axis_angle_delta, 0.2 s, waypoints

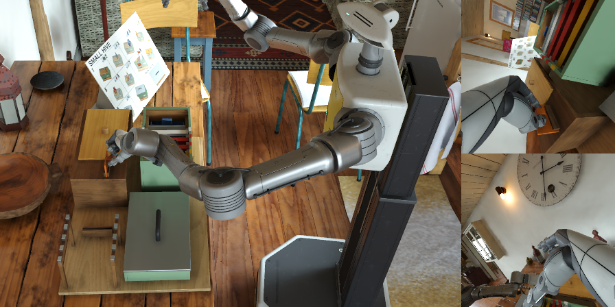R 604 -223 571, -15 92 -37, 96 23 18, 104, tips 9 -10 133, 25 112 135, 7 113 135, -11 113 131. L 790 114 186, 59 6 -81, -15 99 -4, 3, tips 16 -38 134, 17 -65 135, 7 -47 78, -11 -44 70. Base. Camera 381 1365 1379, 2 -75 -67, -99 -9 6

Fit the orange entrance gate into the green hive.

right position: 0.0 0.0 0.0; rotation: -0.84 -0.54 0.00 0.1; thumb: 0.0 0.0 0.0
left position: 0.0 0.0 0.8; gripper: 0.1; thumb: 0.1 -1.3 -0.5; index: 0.2 1.3 -0.5; middle: 0.0 0.0 -0.3; ring: 0.0 0.0 -0.3
base: 0.0 0.0 0.0
